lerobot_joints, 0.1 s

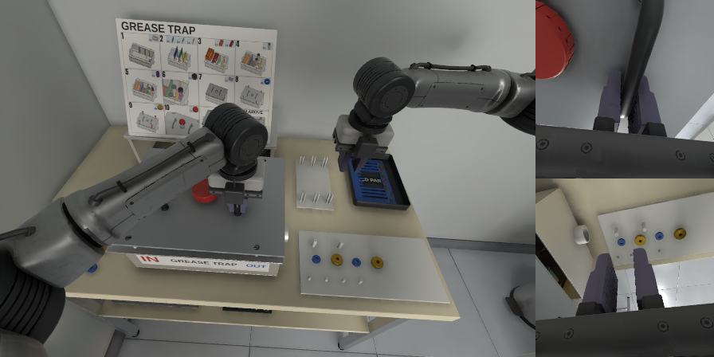R joints 86 49 -84 120 90 -94 103, 444 -202 252, 0 0 -100, -54 -84 0, 20. L joints 78 23 -81 102 79 -97 46, 489 43 208, 1 1 -100, -53 -85 -2, 12. Torso joints 378. Base. Camera 213 156 615, 56 -36 -75, -49 -87 6
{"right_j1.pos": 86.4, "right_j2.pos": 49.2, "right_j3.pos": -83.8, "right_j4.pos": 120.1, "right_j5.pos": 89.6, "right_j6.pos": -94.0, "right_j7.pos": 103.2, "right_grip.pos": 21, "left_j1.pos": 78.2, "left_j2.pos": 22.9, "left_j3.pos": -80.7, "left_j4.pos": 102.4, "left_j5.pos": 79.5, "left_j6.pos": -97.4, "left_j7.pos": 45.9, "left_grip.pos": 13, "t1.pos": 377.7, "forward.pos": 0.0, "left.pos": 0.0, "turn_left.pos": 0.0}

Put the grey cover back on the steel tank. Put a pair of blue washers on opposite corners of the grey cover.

{"right_j1.pos": 86.4, "right_j2.pos": 49.8, "right_j3.pos": -83.8, "right_j4.pos": 120.4, "right_j5.pos": 89.8, "right_j6.pos": -94.2, "right_j7.pos": 103.0, "right_grip.pos": 21, "left_j1.pos": 78.1, "left_j2.pos": 22.8, "left_j3.pos": -80.8, "left_j4.pos": 102.5, "left_j5.pos": 78.6, "left_j6.pos": -97.5, "left_j7.pos": 46.1, "left_grip.pos": 0, "t1.pos": 377.9, "forward.pos": 0.1, "left.pos": 0.0, "turn_left.pos": 0.0}
